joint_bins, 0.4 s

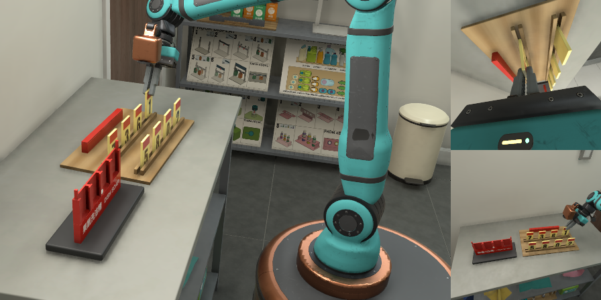R joints 9 3 109 32 78 -111, 649 23 100, -2 53 -85, -100 -4 0, 6. Camera 107 1343 673, 21 -86 -46, -96 -28 8

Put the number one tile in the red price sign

116 120 111 127 144 150 0
